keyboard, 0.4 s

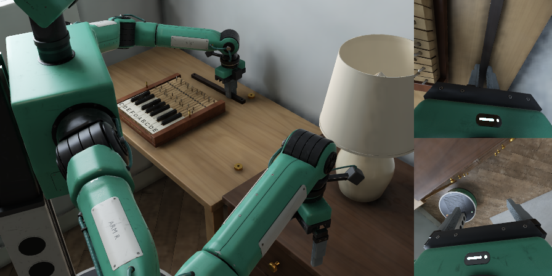R 142 766 666, 0 100 0, 33 0 -94, 110. L 34 1027 1596, 1 100 0, 74 0 67, 17. Base. Camera 1824, -3 61 79, 100 5 0

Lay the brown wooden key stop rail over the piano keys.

L> a3 r28 s3 x17
